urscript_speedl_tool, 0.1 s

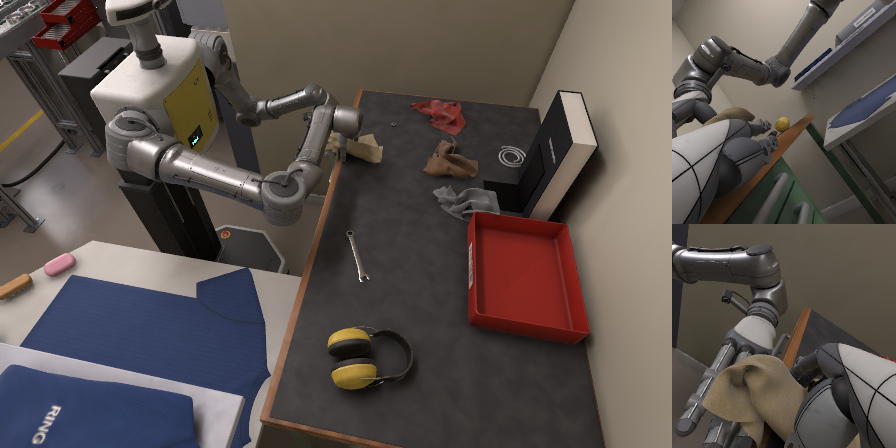R 23 883 1027, -7 100 1, 22 0 97, 80, tips 11 3 134, 25 99 136, 6 100 135, -11 99 131. L -52 959 1059, 2 77 -64, -3 64 77, 38, tips 31 -105 101, 29 -152 108, 4 -166 110, -19 -156 105. Base. Camera 1820, -1 78 62, 100 1 0

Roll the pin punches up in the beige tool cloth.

speedl(in_tool([-0.004, 0.000, 0.000, 0.00, 0.00, 0.00]), a=5) # right
rq_move(59) # right
set_thumb([0.000, 0.000, 0.000]) # right
set_index([0.000, 0.000, 0.000]) # right
set_middle([0.000, 0.000, 0.000]) # right
set_ring([0.000, 0.000, 0.000]) # right
speedl(in_tool([-0.005, -0.006, -0.012, 0.00, 0.00, 0.00]), a=5) # left
rq_move(161) # left
set_thumb([0.000, 0.000, 0.000]) # left
set_index([0.000, 0.000, 0.000]) # left
set_middle([0.000, 0.000, 0.000]) # left
set_ring([0.000, 0.000, 0.000]) # left
set_base([0.000, 0.000, 0.00])
